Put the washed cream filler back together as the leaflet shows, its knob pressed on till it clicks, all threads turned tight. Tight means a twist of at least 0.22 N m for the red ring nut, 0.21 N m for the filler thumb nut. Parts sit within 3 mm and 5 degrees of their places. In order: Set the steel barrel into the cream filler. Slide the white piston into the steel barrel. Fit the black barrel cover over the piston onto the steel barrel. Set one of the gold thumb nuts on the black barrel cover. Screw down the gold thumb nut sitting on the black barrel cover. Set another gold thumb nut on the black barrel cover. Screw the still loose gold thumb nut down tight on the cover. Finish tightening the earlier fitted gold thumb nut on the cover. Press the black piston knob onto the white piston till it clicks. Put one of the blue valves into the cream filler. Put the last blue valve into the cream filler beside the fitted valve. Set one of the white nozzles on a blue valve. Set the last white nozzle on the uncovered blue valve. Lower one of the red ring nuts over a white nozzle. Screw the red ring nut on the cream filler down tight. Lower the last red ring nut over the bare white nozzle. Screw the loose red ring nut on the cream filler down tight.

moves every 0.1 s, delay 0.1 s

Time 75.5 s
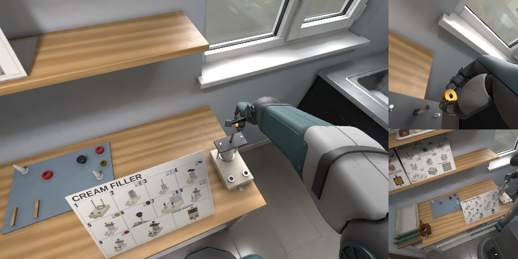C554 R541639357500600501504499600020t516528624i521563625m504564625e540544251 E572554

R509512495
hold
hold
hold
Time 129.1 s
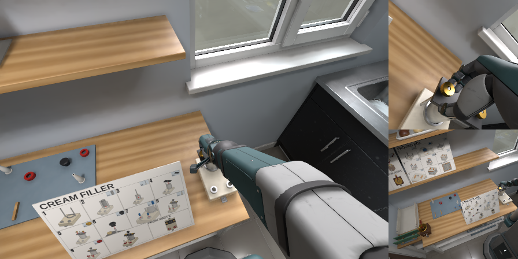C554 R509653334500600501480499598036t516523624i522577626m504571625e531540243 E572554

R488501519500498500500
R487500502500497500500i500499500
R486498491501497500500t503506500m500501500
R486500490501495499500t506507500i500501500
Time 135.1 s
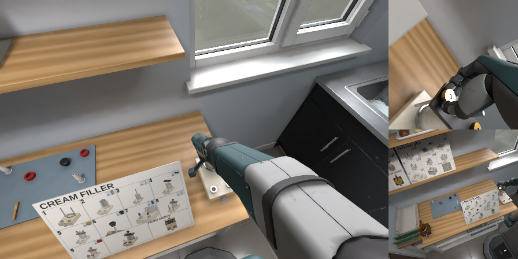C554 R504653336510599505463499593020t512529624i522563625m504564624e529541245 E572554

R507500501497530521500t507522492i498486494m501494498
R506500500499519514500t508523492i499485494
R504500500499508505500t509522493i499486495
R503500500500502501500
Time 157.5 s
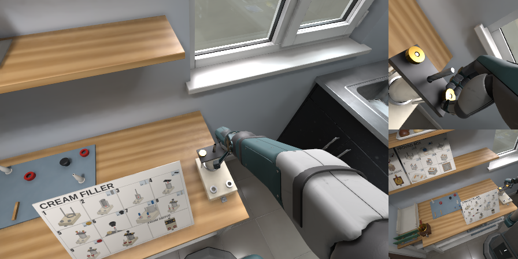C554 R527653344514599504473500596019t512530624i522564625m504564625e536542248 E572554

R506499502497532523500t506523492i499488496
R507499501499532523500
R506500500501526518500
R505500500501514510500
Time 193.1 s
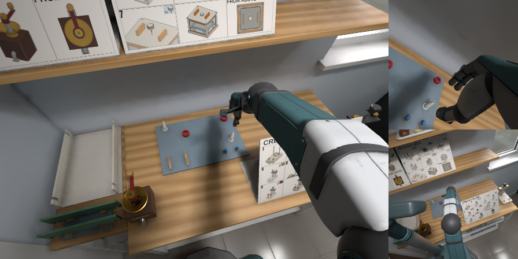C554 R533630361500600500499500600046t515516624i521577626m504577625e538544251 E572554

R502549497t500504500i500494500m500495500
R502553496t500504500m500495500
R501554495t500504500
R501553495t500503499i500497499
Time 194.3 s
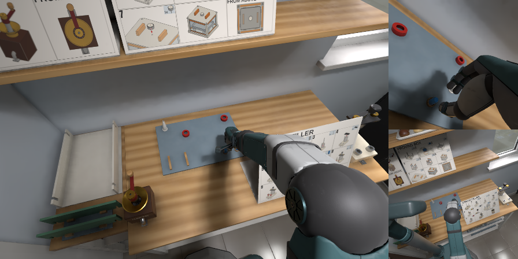C554 R535674358500600500499500600028t515525624i521568626m504569625e539558267 E572554

hold
hold
R500499500
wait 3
R500509502500501500500t500502499i500498499
R501519504t501508499i500494499m500498500
R501525504t500503500i500498500m500500501
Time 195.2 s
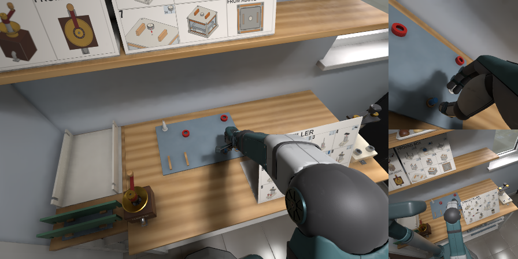C554 R535674358500600500500500600028t515526624i521568625m504569625e539559268 E572554

R501525502500500500500t500508498i500495499m500498499
R500522500t499498501i500501501m500498500
R500518500t500503499i500498499
R500510500t501507499i500495499m500497500
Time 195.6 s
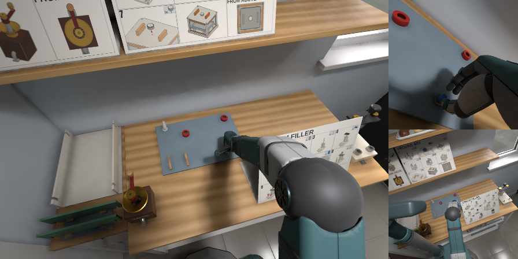C554 R535684359500600500500500600018t515532623i521563625m504567625e539565273 E572554

R500504500t500498500i500501500m500499500
Rt500495501
Ri500505501
Ri500502501
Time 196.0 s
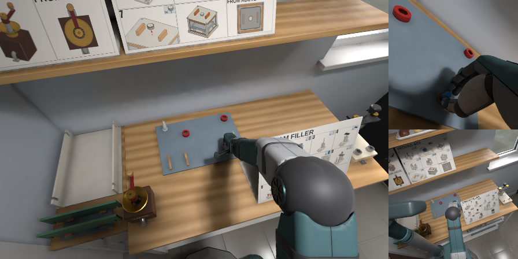C554 R535687359500600500500500600018t515531623i521563625m504565625e539567274 E572554

Rt500504500i500496500m500496500
hold
Rt500504500i500494500m500496500
Rt500503500i500496500m500496500
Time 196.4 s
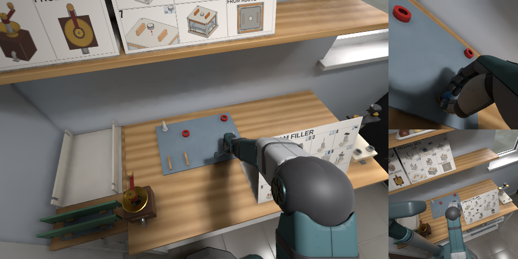C554 R535687359500600500500500600016t516532624i521562625m504562625e539567274 E572554

Rt500503500i500496500m500496500
Ri500495500m500496500
Rt500498500i500499500m500496500
Rm500496500
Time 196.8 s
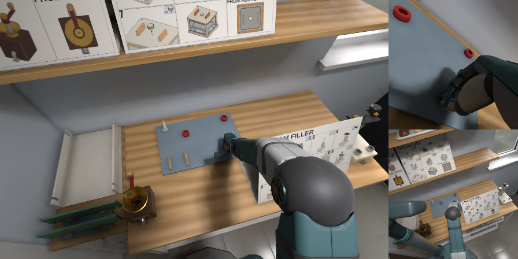C554 R535687359500600500500500600009t515534624i521558626m504557625e539567274 E572554

Ri500501499m500496500
Rm500495500
Rt500503500i500497500m500501500
Rt500507499i500494499m500500499
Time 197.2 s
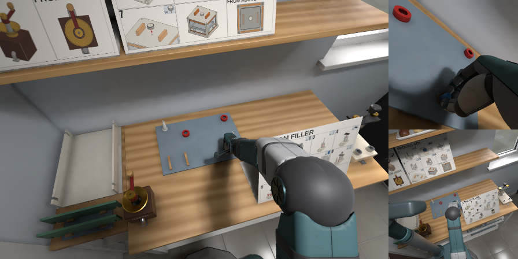C554 R535687359500600500500500600009t515532624i521558625m504553625e539567274 E572554

Rt500503500i500497500m500498500
Rm500499500
Rt501505499i499496499m500498500
Rt501508498i499495498m500499499
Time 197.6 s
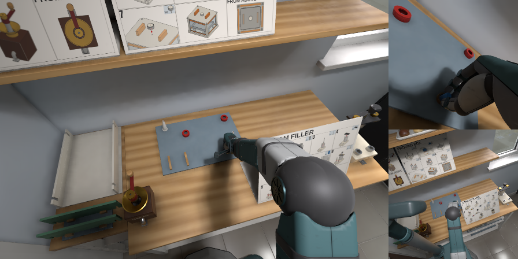C554 R535687359500600500500500600006t515533624i521557626m504552625e539567274 E572554

hold
R500495500t501508498i500493498m500497499
R500486500t501505499i500494499m500498500
R500476502
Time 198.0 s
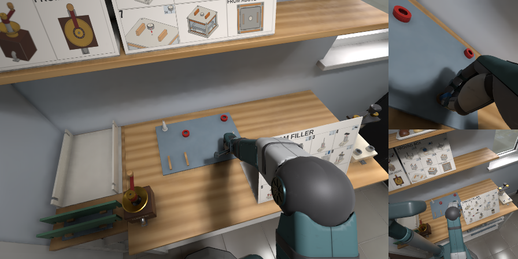C554 R535687359500600500500500600005t515535624i521557626m504551625e539566274 E572554

R500471508
R500468517
R500465525
R499462530
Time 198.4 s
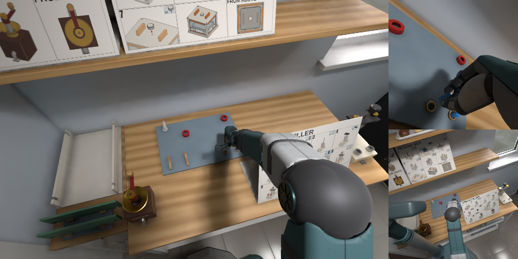C554 R535676363500600500500500600005t515534625i521556626m504550625e539562271 E572554

R499462532
R499467529
R499475523
R500484514
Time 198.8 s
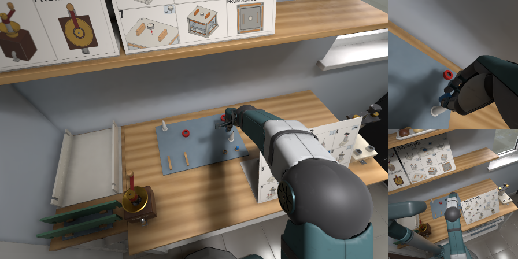C554 R534661375500600500500500600005t515534625i521556626m504550625e539562271 E572554

R500493506
hold
hold
hold
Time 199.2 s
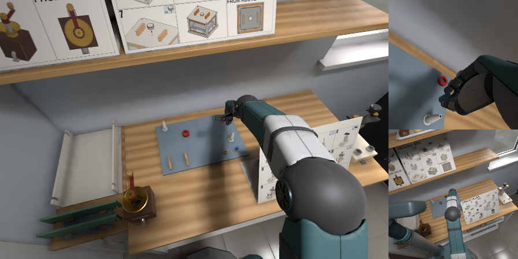C554 R534657379500600500500500600005t515534625i521556626m504550625e539563272 E572554

hold
B502500500
B508500498
B518500495
Rt501506498i500495498m500501500 B529500492
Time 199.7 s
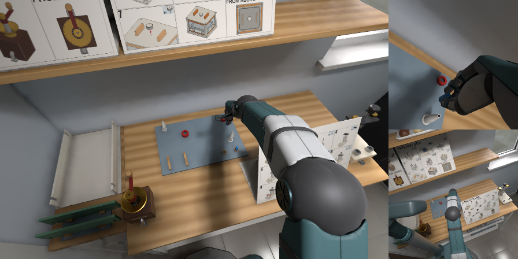C554 R535656379500600500500500600005t515534625i521556626m504550625e538563272 E572554

B538500490
B547499487
B555499485
Rm500498500 B561499484
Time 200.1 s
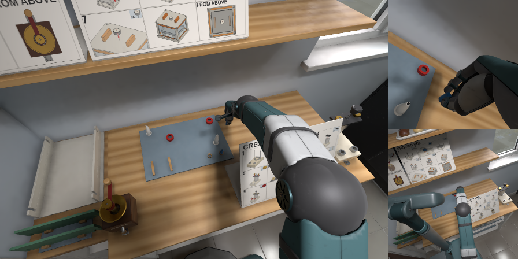C554 R535657379500600500500500600005t515534624i522557626m504551625e536563271 E572554

B566499484
B570499483
B572499483
B572499482
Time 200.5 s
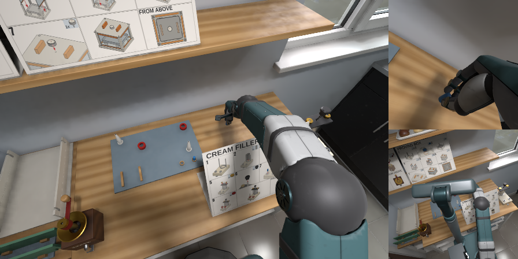C554 R534657379500600500500500600004t515534624i522557626m504550625e535563271 E572554

B571499482
B568499483
B563499483
B558499485
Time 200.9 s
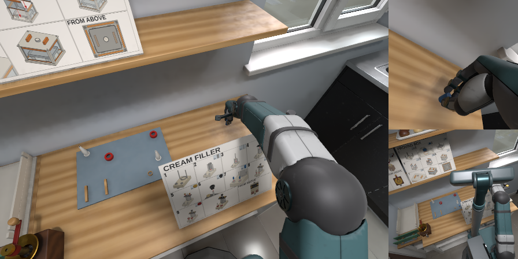C554 R534657379500600500500500600004t515534624i522557626m504550625e535563271 E572554

B551499488
B542499490
B533499492
B523500496
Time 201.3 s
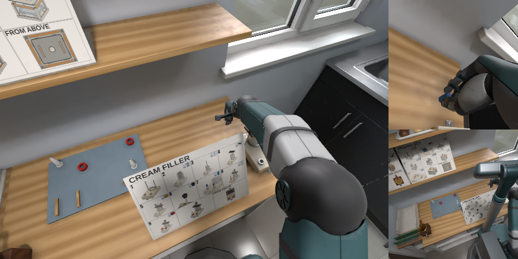C554 R534657379500600500500500600004t515534624i522557626m504550625e536563271 E572554

B513500499
hold
hold
Rt502506499i499494498m500500499
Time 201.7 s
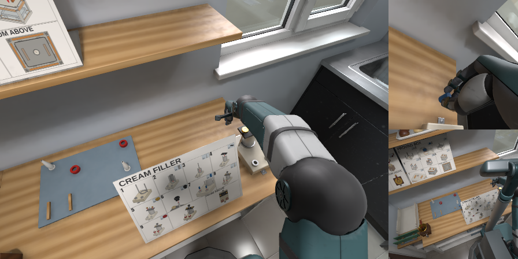C554 R534657379500600500500500600004t515534624i522557626m504550625e538563272 E572554

hold
hold
hold
hold
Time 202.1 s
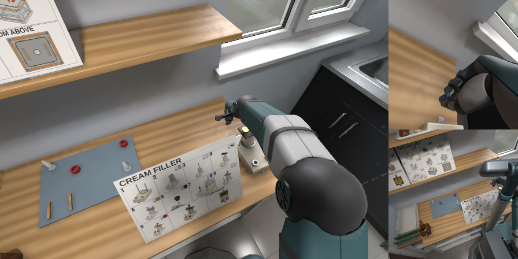C554 R534657379500600500500500600004t516534625i521557626m504550625e539563272 E572554

R503494489
R507487477500501500500
R511479464500502500500
R515477457500503500500
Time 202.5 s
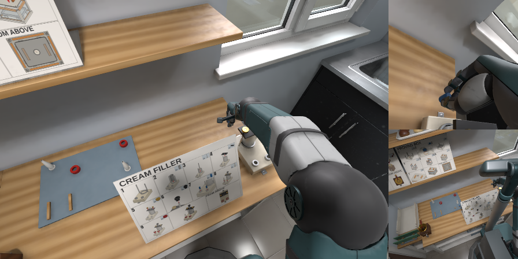C554 R536653373500600500501500600004t516534625i521557626m504550625e539559268 E572554

R520478454500504500500t502507498
R525481455499505500500i499493497
R531487458499506500500t502508498i499492497
R538495463499508500500
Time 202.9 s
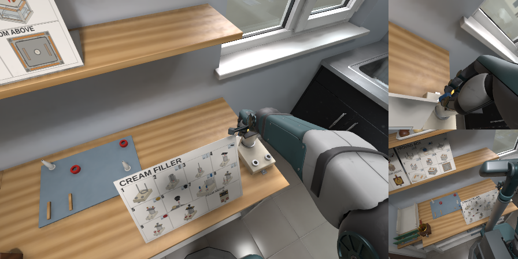C554 R544645355500600501507499600004t516534624i521557626m504550625e541546253 E572554

R545507475499509500500
R549517487499509500500
R549526498499509500500
R547530503499508500500
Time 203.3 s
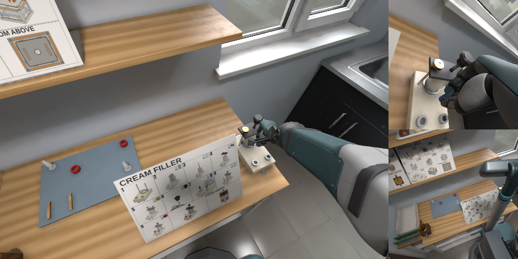C554 R562649346500600500519500598004t516535625i521557626m504550625e546542247 E572554

R543534505500507500500
R539536505500506499500
R528533503500505500500
R516525501
